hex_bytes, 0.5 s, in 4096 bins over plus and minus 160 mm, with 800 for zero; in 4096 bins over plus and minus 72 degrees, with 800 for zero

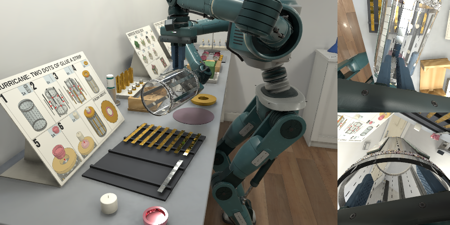R 21 302 902, -55 1 -83, 65 63 -42, 82. L 32 215 893, 1 100 -2, -84 2 54, 12. Base. Camera 459, 0 40 92, 100 0 0

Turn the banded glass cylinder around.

8008008008008008000007FF8918CB800800800EEB800800800
